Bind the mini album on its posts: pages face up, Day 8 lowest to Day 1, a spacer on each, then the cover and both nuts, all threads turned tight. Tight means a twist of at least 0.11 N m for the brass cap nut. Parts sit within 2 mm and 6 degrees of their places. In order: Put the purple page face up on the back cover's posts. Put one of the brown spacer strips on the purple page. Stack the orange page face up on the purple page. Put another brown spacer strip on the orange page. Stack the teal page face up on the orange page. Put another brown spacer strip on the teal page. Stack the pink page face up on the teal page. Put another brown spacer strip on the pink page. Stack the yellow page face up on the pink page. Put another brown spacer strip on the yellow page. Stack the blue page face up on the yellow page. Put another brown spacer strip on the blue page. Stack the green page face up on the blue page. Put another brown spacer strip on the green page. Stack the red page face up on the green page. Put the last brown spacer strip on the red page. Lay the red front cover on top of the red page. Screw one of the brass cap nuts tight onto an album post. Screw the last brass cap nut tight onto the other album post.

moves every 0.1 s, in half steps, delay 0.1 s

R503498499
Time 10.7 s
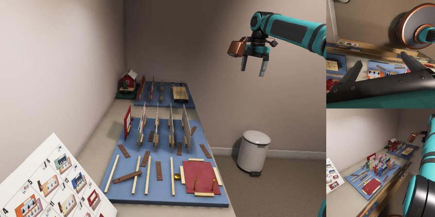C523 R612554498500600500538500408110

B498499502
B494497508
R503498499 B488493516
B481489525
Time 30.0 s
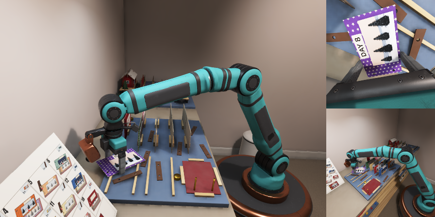C523 R460630410500600500563500422104

hold
R503490503
R504478501500498500500
R513458493500496500500
R525442482500490500500
R552440462500482500500
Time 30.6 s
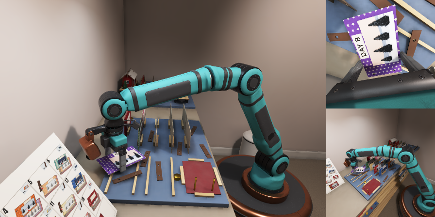C523 R461626409500600500564500423104

R576444444500474500500
R593454430500468500500
R601462426499464499500
R606468432499462499500
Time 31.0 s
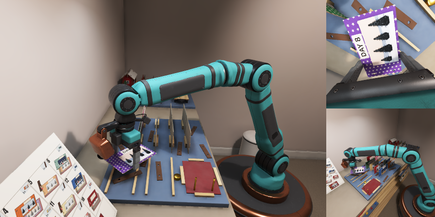C523 R473617399499600501576501434104

R612474442499464498500
R620482455500464500500
R626488467500464500500
R630494482499462498500
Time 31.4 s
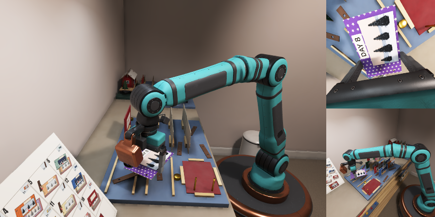C523 R493613389499600501588501453104

R631496498499464498500
R630496515497464499500
R629496528498464501500
R628496537500464500500
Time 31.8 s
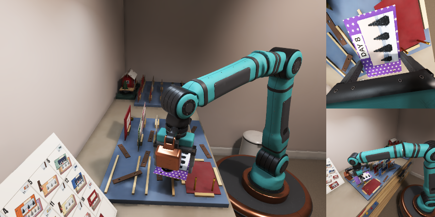C523 R516613389499600500597501475104

R622498537500466498500
R601502533500472498500
R576504525500478498500
R543506515
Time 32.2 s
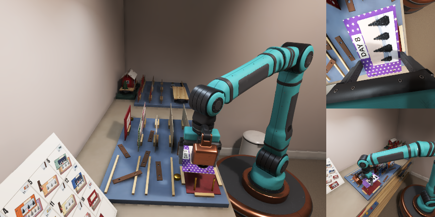C523 R536614395499600500600501494104

R520504507
hold
hold
hold
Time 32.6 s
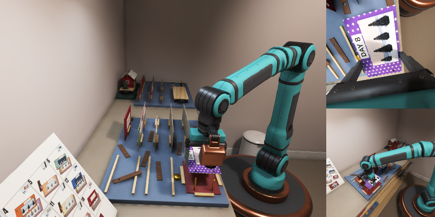C523 R540615396500600500600500498104

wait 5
R502498498500498500500
R502498492
R502500482500498502500
R502502478
R500506480
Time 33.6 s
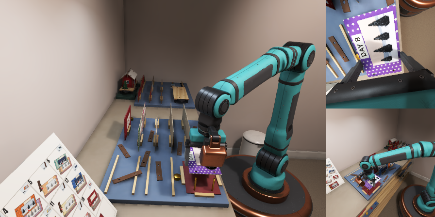C523 R540615394500600500600500499104

R500510488
R500512496
R502516500
R502524502
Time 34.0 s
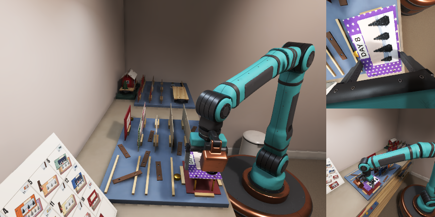C523 R539617391499600500600501499104

R502534502
R502542502
R502546502
R502536502
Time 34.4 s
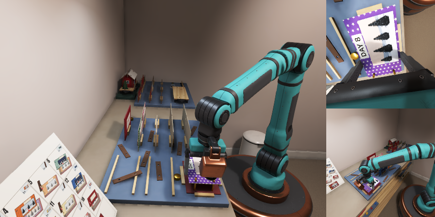C523 R539623391499600500600501499104

R502526502
hold
hold
hold
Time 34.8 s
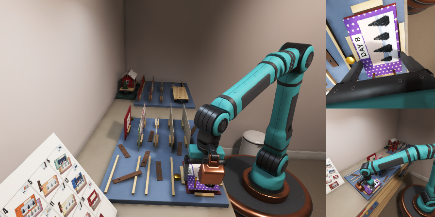C523 R540629391499600500600501499104

hold
R502498502500500500510
hold
hold
hold
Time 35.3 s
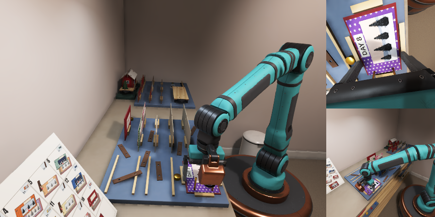C523 R540629391499600500600501499110

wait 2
R500488502
R498476502500500500460
R488458506500498500460
R472444514500498500460
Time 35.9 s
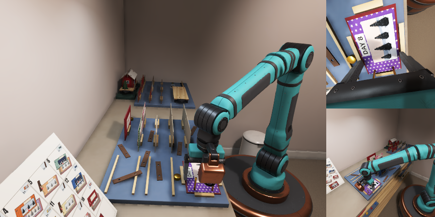C523 R539627391499600500600501499093

R442444525500496500460
R414454534500494500470
R394472540500494500500
R386486545500494500500
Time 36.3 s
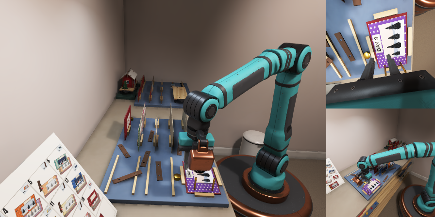C523 R528618395500600500600500502034

R385502546500494500500
R391514543500492500500
R413522535
R439524525
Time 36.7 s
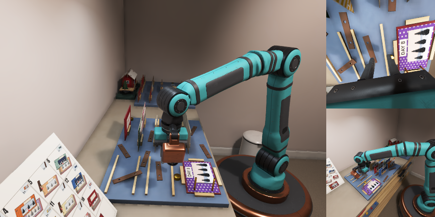C523 R508619403500600500600500506034

R467518516500498502500
R488514507
hold
hold
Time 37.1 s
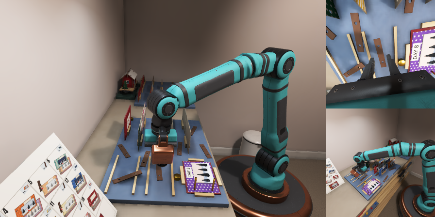C523 R502623405500600500600500507034

R502498502
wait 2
R502502502
R502510502
R502520502
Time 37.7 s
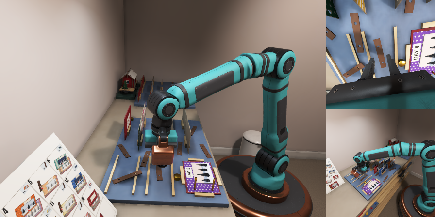C523 R502623405500600500600500507034

R502528502
R502530502
R502528502
R502520502
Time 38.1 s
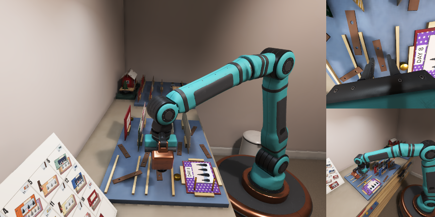C523 R502628405500600500600500507034

R502512502
hold
hold
R500498500500500500482
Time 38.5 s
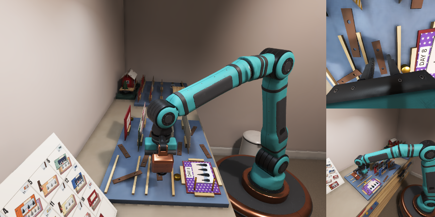C523 R502631405500600500600500507034

hold
hold
R502500502500500500495
hold
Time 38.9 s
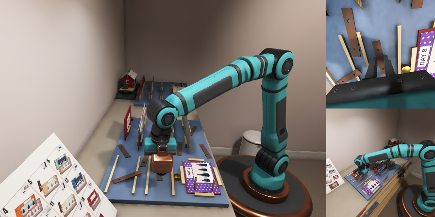C523 R502631405500600500600500507019

hold
hold
R502490502
R502480502
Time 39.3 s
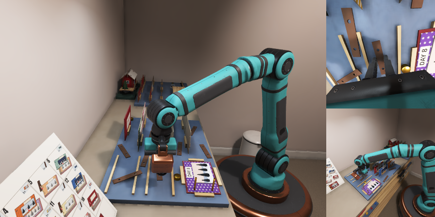C523 R502631405500600500600500507019

R506462500500504500500
R510448497500512500500
R520452493500524500500
R529464489500534500500
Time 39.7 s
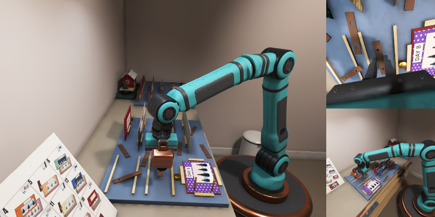C523 R503625405500600500600500503019

R534476486500540500500
R535482486500544500500
R537486486500546500500
R538488485500546500500
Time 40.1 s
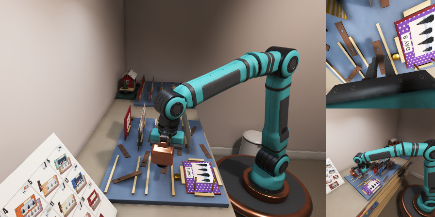C523 R508621402500600500598500478019

R540488485500546500500
R539486485500546500500
R538486486498546501500
R537486485498546501500
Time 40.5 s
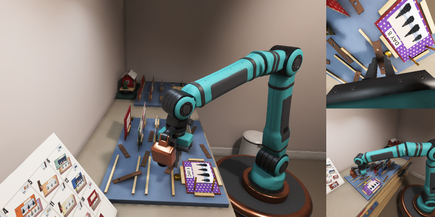C523 R515619399500600500587500451019

R537486484500544500500
R538486485500544500500
R537488485500546500500
R537488484500546500500
